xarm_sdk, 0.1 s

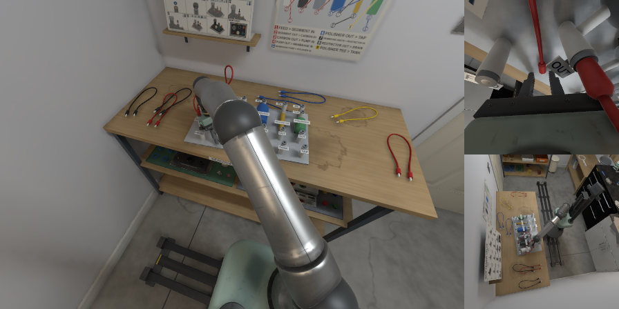R 478 387 831, -22 -32 -92, 82 -57 1, 30. Base. Camera 2 173 1423, 56 19 -80, 32 -95 0
arm.set_servo_cartesian([478.4, 387.0, 831.0, 179.5, 22.9, 55.1])
arm.set_gripper_position(230)
base.move(0.0, 0.0, 0.0)

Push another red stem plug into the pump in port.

arm.set_servo_cartesian([486.2, 395.0, 831.0, 179.5, 22.9, 55.1])
base.move(0.0, 0.1, 0.0)
